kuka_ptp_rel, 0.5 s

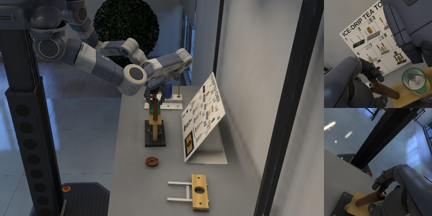R joints -3 64 -63 44 81 -113 -128, 449 -6 226, 0 0 -100, -100 9 0, 27, tips 15 26 125, 24 67 125, 6 67 125, -10 40 66, -22 39 60. L joints 59 35 -95 114 9 -82 49, 448 134 223, 1 -1 -100, -100 -4 -1, 26, tips 15 -26 124, 24 -67 125, 6 -67 125, -10 -41 66, -21 -40 59. Torso joints 673. Base. Camera 384 -1287 939, 6 86 -50, 100 -6 2

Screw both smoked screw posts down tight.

R: PTP_REL {A1 -0.13, A2 -0.04, A3 0.03, A4 -0.03, A5 -0.13, A6 0.06, A7 0.16}
R: GRIP(17.5)
R: SET_thumb({thumb_x 0.1, thumb_y 5.9, thumb_z 0.0})
R: SET_index({index_x 0.0, index_y -4.5, index_z 0.0})
R: SET_middle({middle_x 0.0, middle_y -3.6, middle_z 1.1})
L: PTP_REL {A1 -0.19, A2 0.05, A3 0.19, A4 -0.19, A5 0.24, A6 -0.01, A7 -0.09}
L: GRIP(18.0)
L: SET_thumb({thumb_x -0.2, thumb_y -3.9, thumb_z 0.0})
L: SET_index({index_x 0.0, index_y 5.1, index_z 0.0})
L: SET_middle({middle_x 0.0, middle_y 5.1, middle_z 0.0})
